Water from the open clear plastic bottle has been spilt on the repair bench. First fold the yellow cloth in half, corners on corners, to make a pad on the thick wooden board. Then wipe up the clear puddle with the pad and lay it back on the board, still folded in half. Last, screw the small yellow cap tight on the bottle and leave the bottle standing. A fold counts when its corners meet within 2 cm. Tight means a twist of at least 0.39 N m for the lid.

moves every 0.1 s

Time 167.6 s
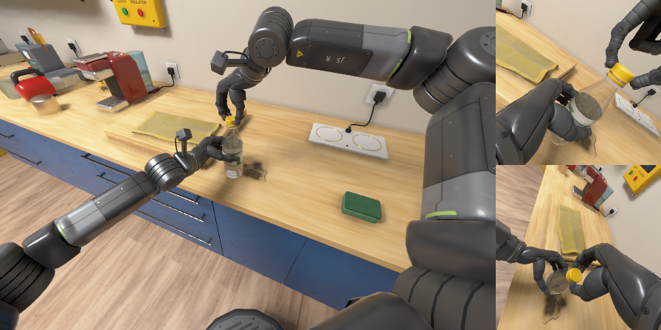C545 R492566363500600499438501579026t514526624i524568625m506567625r490540561l479539555e583523321 L491596365589537527529500404054t514493624i521425625m504423625r488424622l472427609e403588270 E478542

R499498497501543499500t502506499i499495500m500496499r500500497l500500498
R499499498501544500500t502507498m500495499l500500498
R499498499500543500500t502506499m500496499r500501497l500500498e466478499
R499498499500543500500l500501498
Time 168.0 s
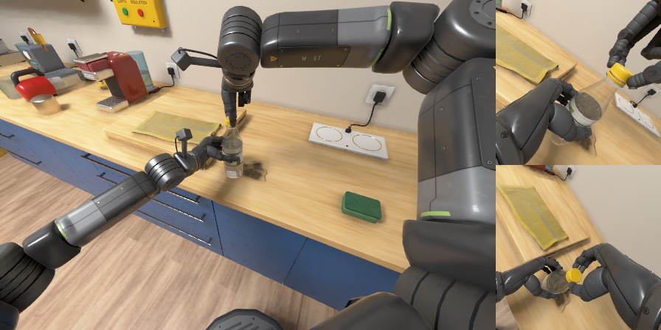C545 R492566364500600499495501600025t515526624i524567626m506566625r490540558l479540553e573514320 L491596365589537527529500404054t514493624i521425625m504423625r488424622l472427609e403588270 E478542

R499498498500544500500
R498499498500543500500t503506499i499497499m500498499r499501499l500501499
R498499498500536500500t504504499r499502500
R499498498500527499500t505504499m500498500l500501500
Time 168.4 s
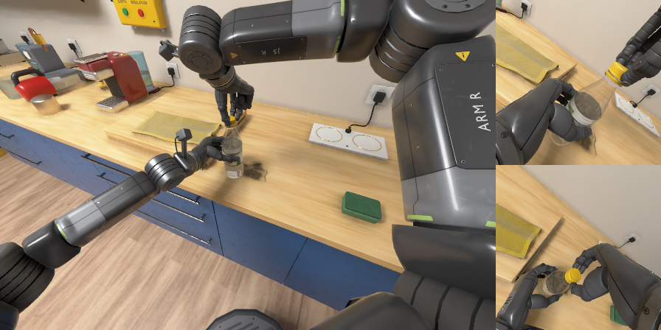C545 R492566363500600500548500588025t513526624i524567625m506565624r490542557l478541552e558510320 L491596365589537527529500404054t515493624i521425625m504423625r488424622l472427609e404588270 E478542

R500498498500515499500r500501501l500500501
R500499499500506500500t505506499i499496499m500498500
Rt505508499i499495499m500497499r500500499
Rl500501499
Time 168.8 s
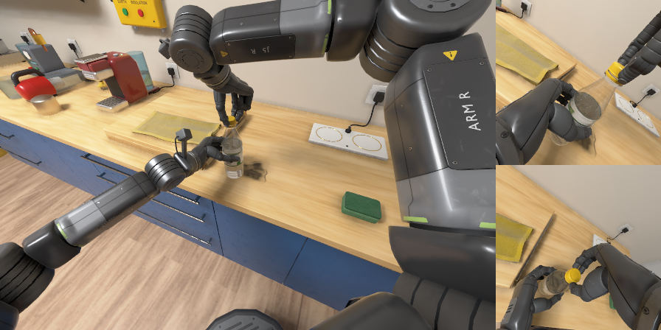C545 R491566363500600500555500583024t514526624i524567625m506564625r490542557l478541553e553509321 L491596365589537526529500404054t515493624i521425625m504423625r488424622l472427609e403588270 E478542

hold
Rt502504499i500497499m500499499
Rt500500499i500499500m500500501r500500501l500499501
Rt500499500i500501500m500501500l500499501
